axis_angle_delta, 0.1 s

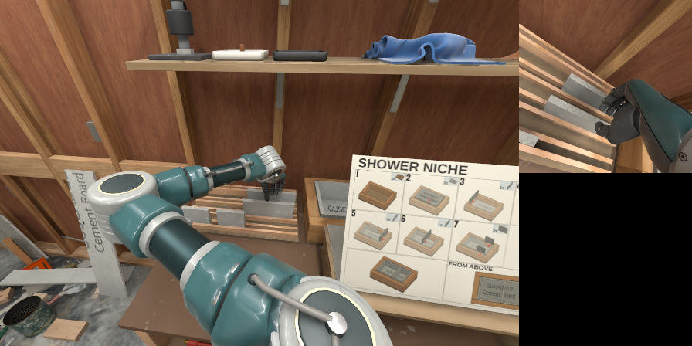R 288 -610 134, -1 0 -100, 22 -98 0, 20, tips 15 30 124, 21 65 125, 4 65 125, -12 65 122, -27 66 109. Base. Head -66 33. Camera 89 -86 596, 34 -76 -55, -91 -41 0

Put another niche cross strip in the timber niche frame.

position: 0.0 -0.1 -1.2; rotation: -0.03 -0.10 0.99 6.0; gripper: 1.8; thumb: 0.0 0.2 0.0; index: 0.0 -0.2 0.0; middle: 0.0 -0.1 0.0; ring: 0.0 0.0 0.0; little: -0.1 0.0 0.0
base: 0.0 0.0 0.0
head: 0.1 0.0
